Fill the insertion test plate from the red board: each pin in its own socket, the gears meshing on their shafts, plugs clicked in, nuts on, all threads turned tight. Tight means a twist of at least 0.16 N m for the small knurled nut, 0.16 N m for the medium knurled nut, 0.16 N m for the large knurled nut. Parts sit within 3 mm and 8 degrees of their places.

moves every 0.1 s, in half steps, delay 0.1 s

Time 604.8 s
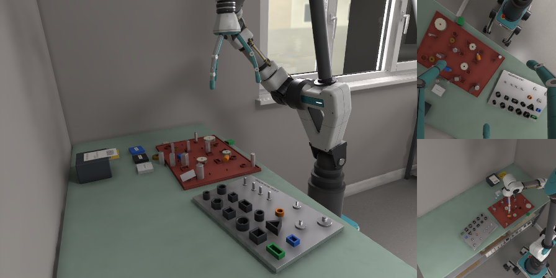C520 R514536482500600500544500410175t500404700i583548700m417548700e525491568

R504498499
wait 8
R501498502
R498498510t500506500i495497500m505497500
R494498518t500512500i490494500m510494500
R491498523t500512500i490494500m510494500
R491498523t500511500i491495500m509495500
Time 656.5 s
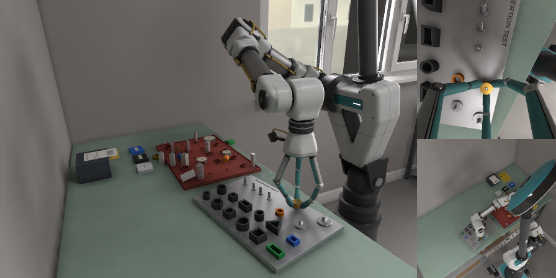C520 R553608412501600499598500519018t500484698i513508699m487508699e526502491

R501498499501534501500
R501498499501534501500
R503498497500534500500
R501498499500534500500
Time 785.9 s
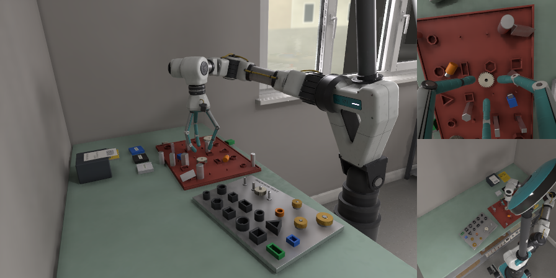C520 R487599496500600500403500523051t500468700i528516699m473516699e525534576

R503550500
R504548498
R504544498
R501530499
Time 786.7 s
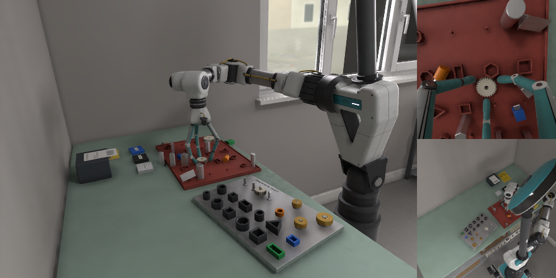C520 R487610497500600500403500524051t500468700i528516699m473516699e524539577

Rt500505500i496498500
Rt500505500i496498500m504498500
Rt500505500i496498500m504498500
Rt500505500i496498500m504498500
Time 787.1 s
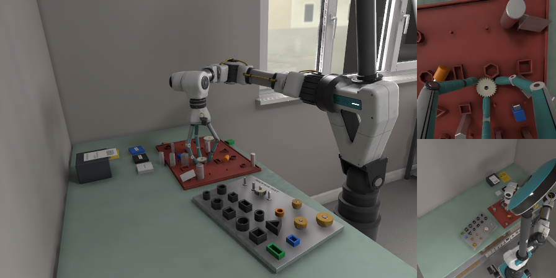C520 R487610497500600500403500524040t500474699i523513699m477513699e524539577

Rt500501500i496497500m500500501
Rt500503499i496497499m504497499
Rt500507498i491495497m510494497
Rt500506498i493496497m509495497
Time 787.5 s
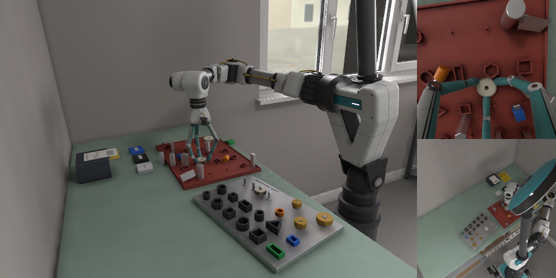C520 R487610496500600500403500524036t500476700i521512700m478513700e524539577

Rm507496498
hold
Rm507495498
Ri493496498
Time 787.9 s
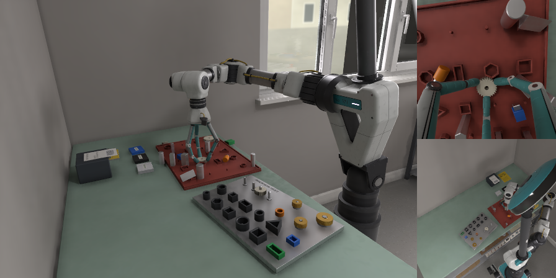C520 R487610496500600500403500524034t500477699i520512699m479512699e524539577

Rm508495497
Rt500506498i492496498
hold
Rt500506499
Rm509494498
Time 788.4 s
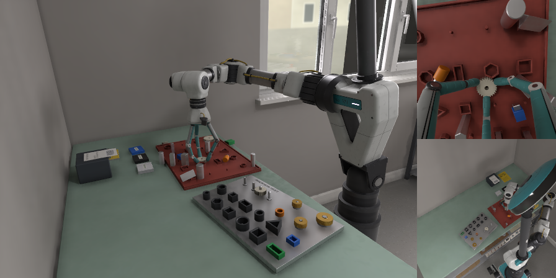C520 R487610496500600500403500524034t500478699i520512699m479512699e524539577

Ri491496498
R503498500t500507498m509494497
hold
Ri491495497
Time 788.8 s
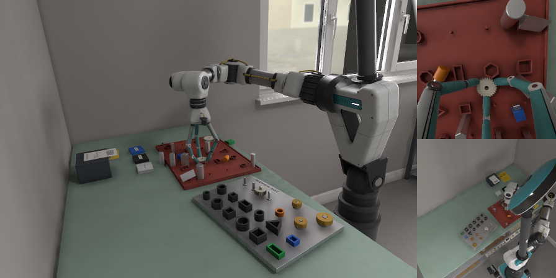C520 R487610497500600500403500524034t500478699i520512699m479512699e524539577

Rm510494497
hold
Ri490495497m510493497
hold
R504484498
R504462498
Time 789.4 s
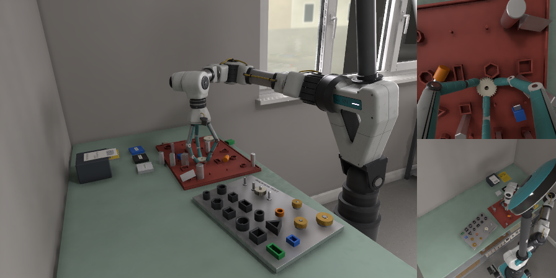C520 R487610497500600500403500524034t500478699i520512699m479512699e524539577

R513440482500504500500
R531424456500510500500e490462472
R554430422500518500500
R575450392501526501500
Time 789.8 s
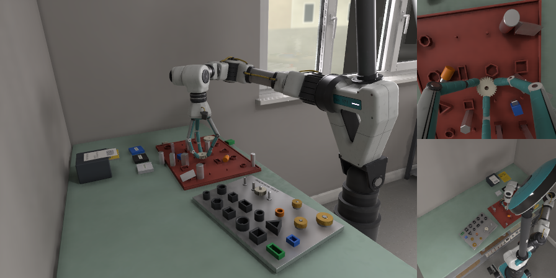C520 R489602493500600500404500527034t500478699i520512699m479512699e523534574

R591474374503530500500
R596490366500532500500e458472400
R598496363500534500500e460470392
R600496361499534499500e465466383
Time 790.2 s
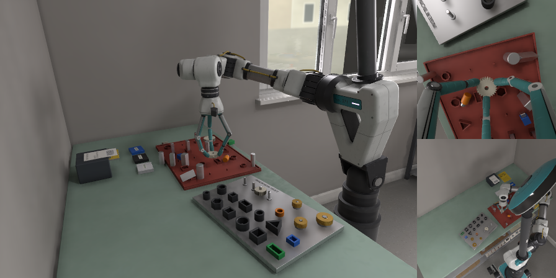C520 R500598477500600501408500540034t500478699i520512699m479512699e518530563

R600498361499534499500
R598498360499534499500
R600498361500534500500i491494497m511494496
R600498361500534500500
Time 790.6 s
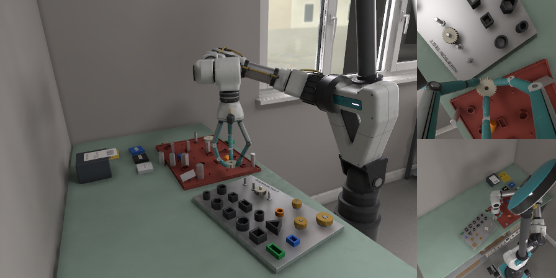C520 R514598455500600501417500556034t500478699i520512699m479512699e512524543

R600498364500534500500e499474360
R593498369497532500500e509472363
R581504388497528500500e512482385
R560514417497522500500
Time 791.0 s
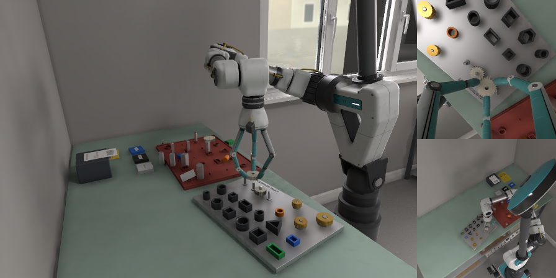C520 R529598434500600501428499570033t500477699i520511699m480512699e511520520

R538520448
Ri490496497m509494497
hold
hold
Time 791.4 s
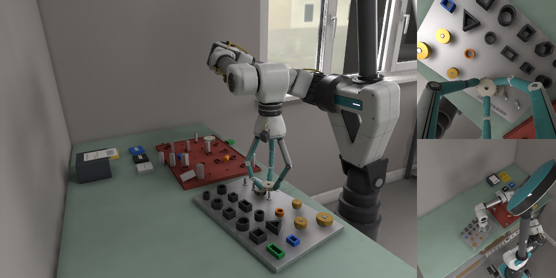C520 R536600423500600500435500576034t500477699i520511699m480512699e513519509

hold
hold
R503500500500502500500
R504506498
R504510498500504500500
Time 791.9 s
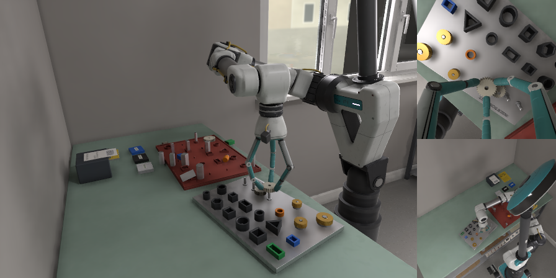C520 R537601423500600500436501577034t500477699i520512699m480512699e512519508

R504514498
R501514499
R501514499
R501514499
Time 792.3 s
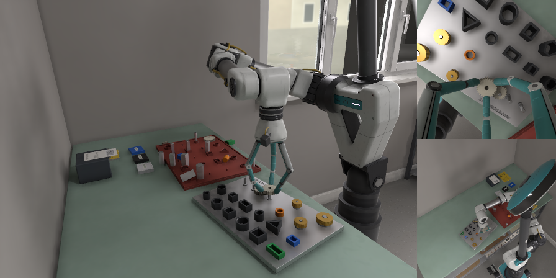C520 R537603423500600500437501578034t500477699i520512699m480512699e512520508

R504514498
R504514498
R503514500
R501514499
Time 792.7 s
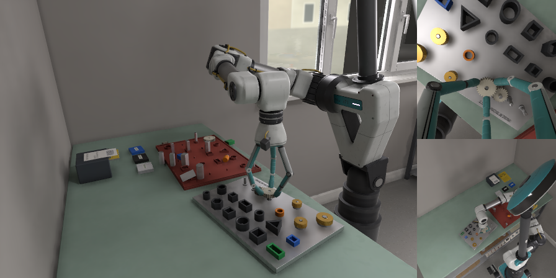C520 R537605423500600500437501577034t500478699i520512699m479512699e512521508

R501514499
R501512499
R503508500501500501500
hold
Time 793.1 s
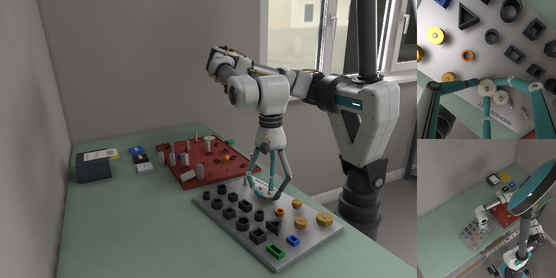C520 R537608423500600500437501577034t500478699i520512699m479512699e511523507

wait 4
R503500500
hold
hold
Rt500504499i495498499m505496499
Rt500500501i500500501m500500501
Rt500499500i501500500m499501500
Rt500498500i501501500m499501500
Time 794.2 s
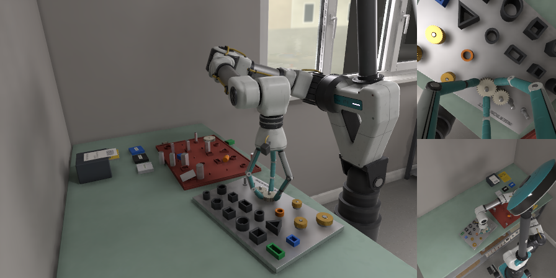C520 R537608423500600500437500577035t500477699i521512699m479512699e511523507

Rt500498499i502501499m498501499
Rt500497500i502501500m498501500
Rt500496500i504502500m497502500
Rt500496500
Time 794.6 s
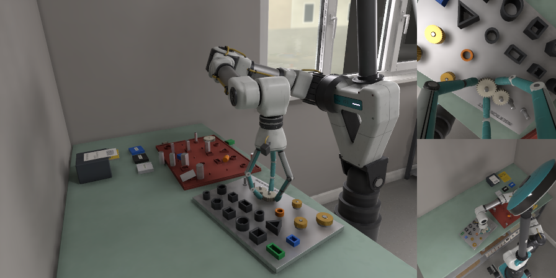C520 R537608423500600500437500577041t500473699i523513699m476514699e511523507

Rt500497500m498501500
hold
R501486499
R500464500
R488440516499508499500t500504500i497498500m503498500
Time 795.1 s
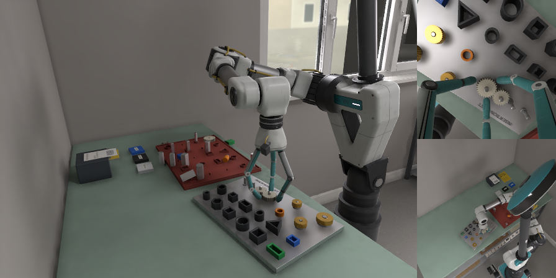C520 R537608423500600500437500577047t500470699i526515699m474515699e511523507

R467426546497518497500
R442432580494532497500t500500501i499499500m501500500e500478618
R421454609494544495500t500504500i493496499m506496499e500492650
R407476629493550493500t500501500i499500500m501499500
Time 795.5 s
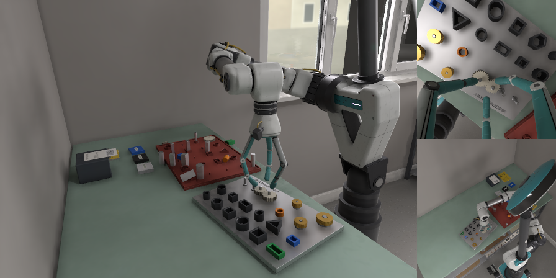C520 R531597430501600498445502584042t500472700i523513699m477514699e512518522

R402492637494554492500t500504499i496498499m504498499
R399498640494556492500t500499500i503502501m498501501
R399498640494556492500m498501501e529536660
R400498642495556490500e537536648
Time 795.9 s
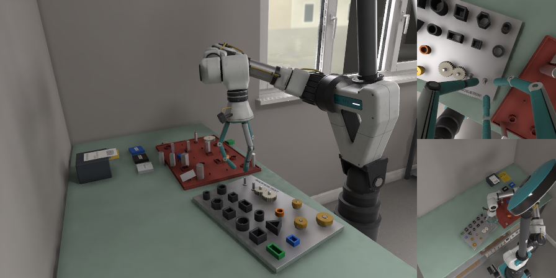C520 R518596449504600493468507594034t500476699i520512699m480512698e513522542

R399498640495556490500e545536639
R399498640497556489500
R399498640497556489500
R399498640497556489500
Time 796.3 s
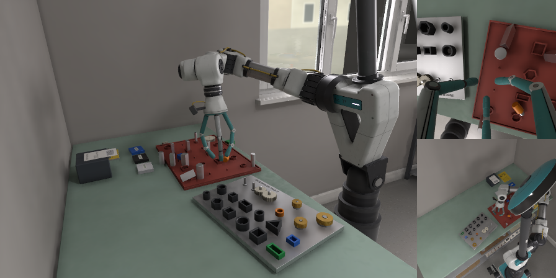C520 R502596470507599488498512599039t500474699i522513700m478513699e520527565

R398500642497556489500e546534584
R398500642498556487500
R398498642498554487500
R399500640499554486500
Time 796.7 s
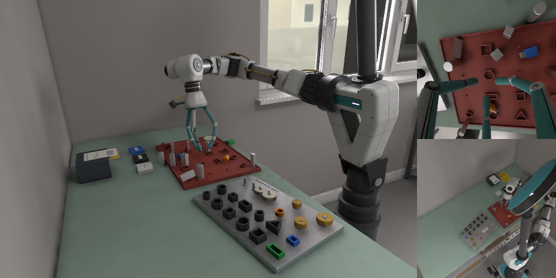C520 R486596492509598483528514595039t500474699i522513700m478513699e527533579

R398500642498554485500
R398498642498556485500
R399498643498556485500e502510507
R399498640501554484500
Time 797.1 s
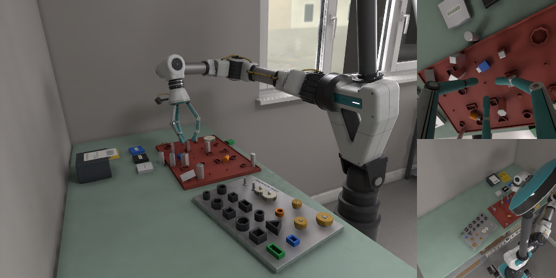C520 R470596514512597478556511582039t500474699i522513700m478513699e531537585

R399498640501554484500
R402498637502552483500
R408498630502550483500
R421504612502542486500
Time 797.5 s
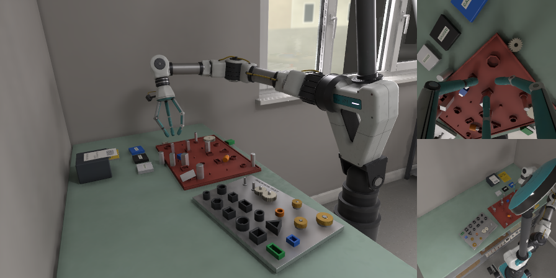C520 R454596536515595473578505563039t500474699i522513700m478513699e529538583

R441516581501532490500
R463520550503520494500
R483516525
hold
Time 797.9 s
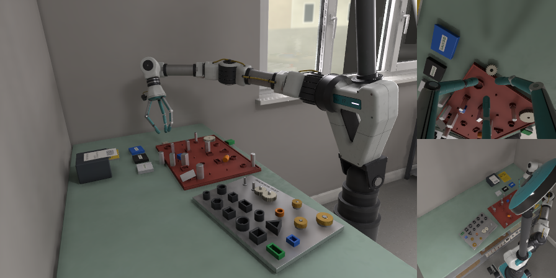C520 R443598551516594470589499546039t500474699i522513700m478513699e522540574

R501500501501502501500
hold
hold
hold
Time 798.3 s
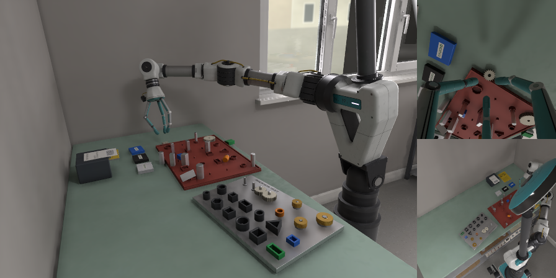C520 R442599553516594471590499544039t500474699i522513700m478513699e521540573

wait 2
R508496497
R508494497
hold
R505496497
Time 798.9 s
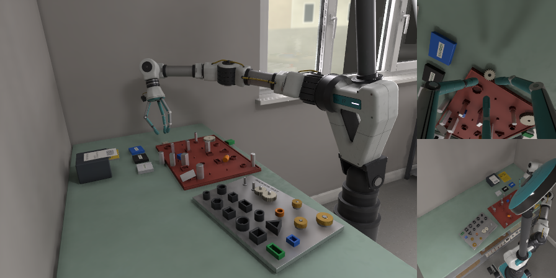C520 R442599552516594471590499544039t500474699i522513700m478513699e521540573

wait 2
R502514504
R500530508
R502546507500500503500
R506550503
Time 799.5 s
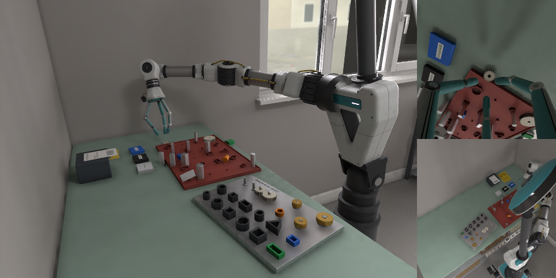C520 R442601553516594471590499544039t500474699i522513700m478513699e521541573

R510548495
R511542491
R509530490
hold
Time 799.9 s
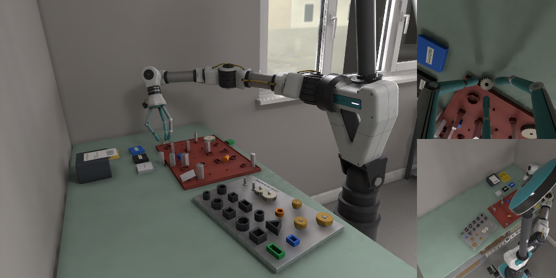C520 R442609553515594471590500544039t500474699i522513700m478513699e523545576

hold
Rt500502500i497498500m502499500
Rt500504500i495497500m504498500
Rt500504500m504498500
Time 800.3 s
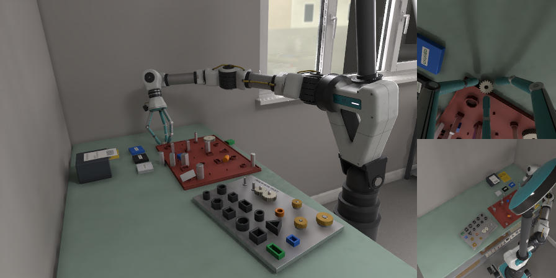C520 R443611552515594471590500544038t500475699i522513700m478512699e523545577

Rt500504500i495497500m504498500
Rt500504500i495497500m504498500
Rt500504500i495497500m504498500
Rt500504500i499500500m504498500
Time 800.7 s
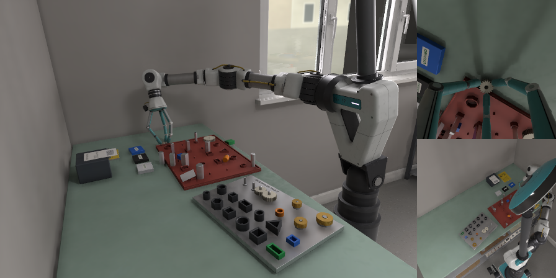C520 R443611552515594471590500544025t500481699i516509700m484510699e523545577

Rt500501500i496498499m503498499
Rt500505498i491495496m508495497
hold
Ri492495497
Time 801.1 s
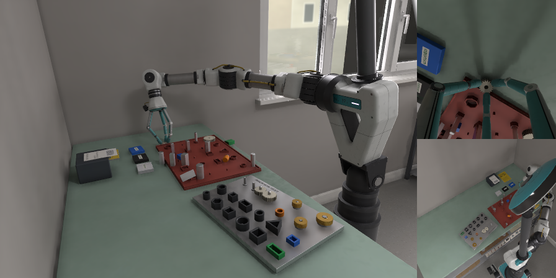C520 R443611552515594471590500544022t500482699i515508700m485509699e523545577

Rm507497498
hold
hold
R505474497
